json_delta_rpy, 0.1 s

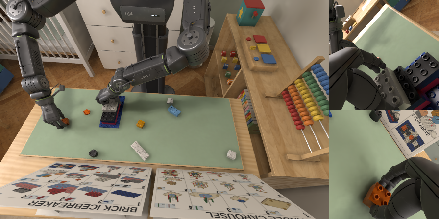R 507 -358 28, 0 0 -100, 91 40 0, 26, tips 13 20 104, 20 58 105, 5 58 105, -8 34 53, -18 33 48. L 403 -143 73, 5 -1 -100, -2 100 -2, 77, tips 13 6 104, 19 -83 105, 5 -84 105, -8 -34 53, -18 -33 48. Base. Camera 803 132 700, -51 0 -86, -5 100 3

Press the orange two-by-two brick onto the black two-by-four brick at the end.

{"right": {"position": {"x": -1.0, "y": 5.6, "z": 8.4}, "rotation": {"roll": 0.0, "pitch": -0.1, "yaw": 0.7}, "grip": 0.14, "index": {"index_x": 0.0, "index_y": -1.0, "index_z": -0.1}, "ring": {"ring_x": 0.0, "ring_y": 0.0, "ring_z": -1.4}, "little": {"little_x": 0.5, "little_y": 1.0, "little_z": -1.4}}, "left": {"position": {"x": 0.0, "y": -0.1, "z": 2.1}, "grip": 0.94}}
